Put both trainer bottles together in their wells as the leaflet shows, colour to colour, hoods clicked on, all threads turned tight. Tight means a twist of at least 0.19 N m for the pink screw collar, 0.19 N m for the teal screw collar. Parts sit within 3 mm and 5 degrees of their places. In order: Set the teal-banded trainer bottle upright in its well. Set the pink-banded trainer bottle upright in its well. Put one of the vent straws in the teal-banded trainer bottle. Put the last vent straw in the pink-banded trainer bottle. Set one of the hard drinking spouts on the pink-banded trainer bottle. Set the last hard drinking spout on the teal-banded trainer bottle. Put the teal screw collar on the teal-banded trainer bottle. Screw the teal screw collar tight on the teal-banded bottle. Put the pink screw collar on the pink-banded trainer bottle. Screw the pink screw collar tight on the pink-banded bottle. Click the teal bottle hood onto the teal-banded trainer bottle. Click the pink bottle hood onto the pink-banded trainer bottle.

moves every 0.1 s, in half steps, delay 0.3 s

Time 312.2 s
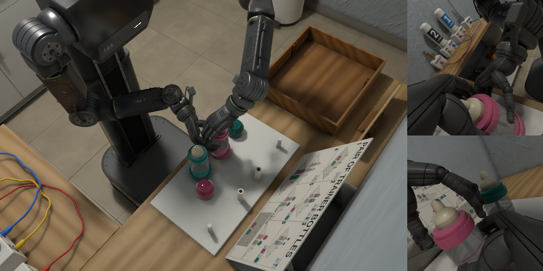C558 R496743396591534476475500403052t512506604i518570606m503571605r490569602l477566591e388731421 L497731396500600500593500536072t513503605i518419605m503419605r489418602l476417589e526664471

Rt500499500i500502500m500502500r500503500l500504500
Rt500495499i500506500m500506500r500506500l500507500
Rt500491499i500511500m500510500r500511500l501509499
Rt500491500i500511500m500512500r500511500l500513497
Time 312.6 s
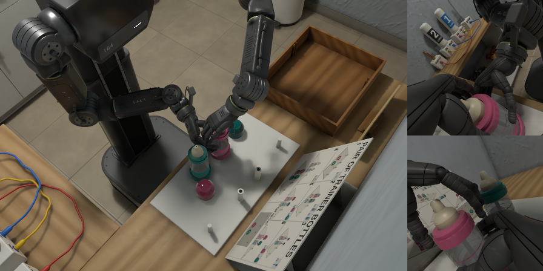C558 R496743396591534476475500403057t512504604i518573606m503573605r489571602l477569591e388731421 L497731396500600500593500536072t513503605i518419605m503419605r489418602l476417589e526664471

Rm500507500
Rt500499501i500501500m500501500l500505498
Ri500498500
R493498502
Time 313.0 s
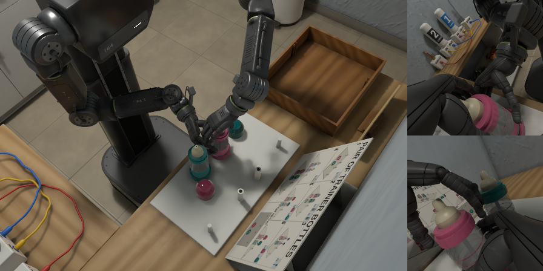C558 R496743396591534477475500403079t512494604i518585606m503585605r489584603l477583588e388731421 L497731396500600500593500536072t513503605i518419605m503419605r489418602l476417589e526664471

R472490508
R446480514
R426472519
R419470520 L496494502
